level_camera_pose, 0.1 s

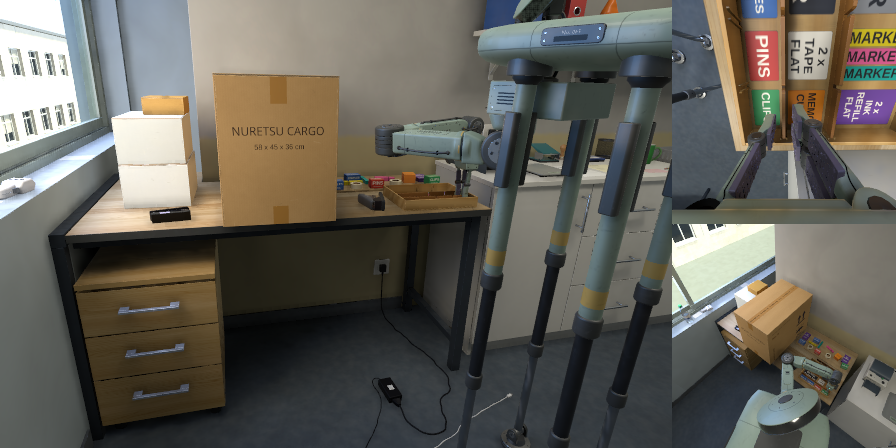R 492 398 1542, 1 100 0, -23 0 97, 20. Base. Camera 1194, 1 33 94, 100 -2 0
R623600635501600500477500597020 B500500500

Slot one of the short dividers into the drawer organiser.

R623595636
